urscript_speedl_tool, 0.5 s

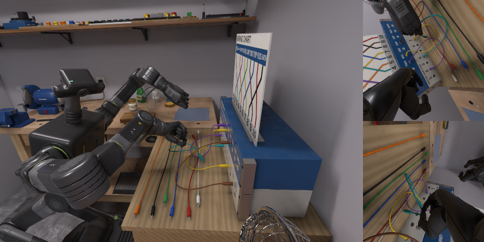R 6 418 694, 78 59 -21, 19 10 98, 0, tips 18 38 107, 19 50 108, 7 45 63, -10 43 56, -22 41 51. L 6 318 925, 61 56 56, -48 -30 82, 12, tips 17 -28 106, 17 -66 108, 7 -44 74, -10 -40 66, -21 -39 60. Base. Camera 513, -2 41 91, 100 4 0

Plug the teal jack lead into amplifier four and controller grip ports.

speedl(in_tool([-0.062, -0.030, -0.112, 0.38, 0.04, 0.19]), a=5) # right
rq_move(255) # right
set_thumb([0.000, 0.000, 0.000]) # right
set_index([0.000, 0.000, 0.000]) # right
set_middle([0.000, 0.000, 0.000]) # right
set_ring([0.000, 0.000, 0.000]) # right
set_little([0.000, 0.000, 0.000]) # right
speedl(in_tool([0.000, 0.000, 0.000, 0.00, 0.00, 0.00]), a=5) # left
rq_move(223) # left
set_thumb([0.000, 0.000, 0.000]) # left
set_index([0.000, 0.000, 0.000]) # left
set_middle([0.000, 0.000, 0.000]) # left
set_ring([0.000, 0.000, 0.000]) # left
set_little([0.000, 0.000, 0.000]) # left
set_base([0.000, 0.000, 0.000])
